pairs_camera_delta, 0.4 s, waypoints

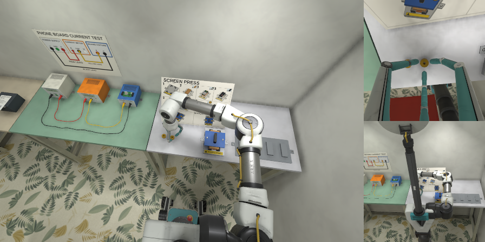R -60 93 1054, 0 50 87, 71 61 -35, 36, tips 0 -24 199, 21 12 200, -21 12 199. Base. Camera 996, 0 -50 -87

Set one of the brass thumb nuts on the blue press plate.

position x=+0 y=+11 z=+19 rotation rx=+0.2 ry=+0.0 rz=-0.5 grip=+1 thumb thumb_x=+0 thumb_y=+0 thumb_z=+0 index index_x=+0 index_y=+0 index_z=+0 middle middle_x=+0 middle_y=+0 middle_z=+0 | base forward=+0 left=+0 turn_left=+0.0
